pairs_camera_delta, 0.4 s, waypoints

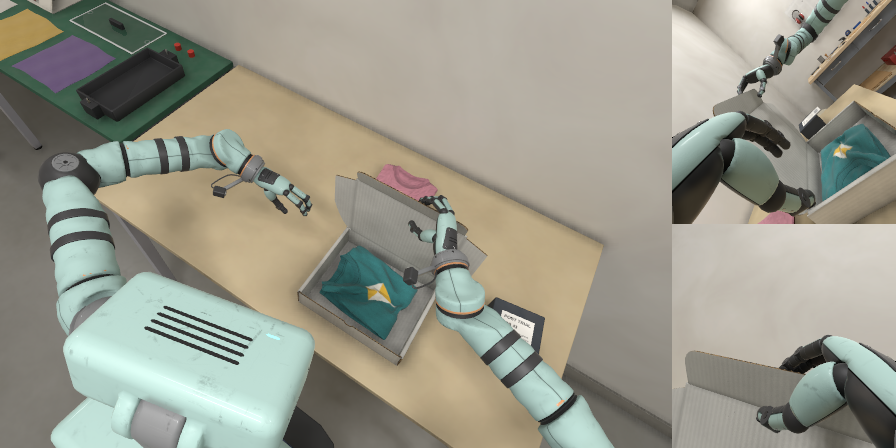R 164 -20 776, -43 -35 83, 46 -88 -13, 36, tips 13 16 104, 17 64 105, 3 65 105. L -96 -32 903, 41 66 63, -82 -4 57, 49, tips 12 -8 105, 18 -70 105, 3 -71 105. Base. Camera 1745, 5 -55 -84

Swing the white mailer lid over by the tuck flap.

R: position x=+2 y=-5 z=-2 rotation rx=-4.9 ry=-2.6 rz=+1.3 grip=-10 thumb thumb_x=+0 thumb_y=+6 thumb_z=+1 index index_x=+0 index_y=-7 index_z=+0 middle middle_x=+0 middle_y=-5 middle_z=+1 | L: position x=+0 y=+0 z=+0 grip=+1 thumb thumb_x=+0 thumb_y=+0 thumb_z=+0 index index_x=+0 index_y=+0 index_z=+0 middle middle_x=+0 middle_y=+0 middle_z=+0
